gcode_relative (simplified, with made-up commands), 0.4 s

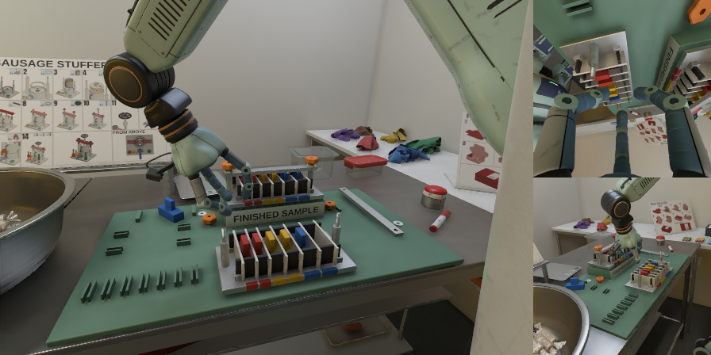R 389 148 1009, -3 -51 -86, 67 -65 36, 38, tips 0 -28 146, 24 14 146, -22 13 146. Base. Camera -62 267 1225, 86 -36 -35, -38 -92 2

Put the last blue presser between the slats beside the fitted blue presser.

G91 G1 X87.7 Y43.4 Z2.7 A6.2 B-19.4 C-24.0 S40.3
M100 (middle) -1.4 0.7 0.2
